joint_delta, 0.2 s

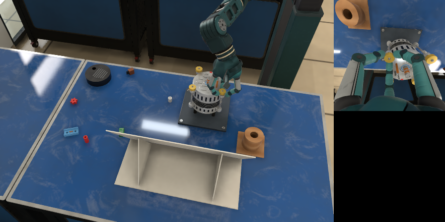R joints -66 39 56 39 -88 101, 227 502 176, 1 0 -100, 84 -55 0, 22, tips 0 -20 151, 17 10 152, -16 9 152. Torso joints 826. Base. Camera 342 1256 981, 7 -62 -78, -100 -10 -1

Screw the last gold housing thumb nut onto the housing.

R500517469507479459484t500505497i490495496m509495495 B500500500
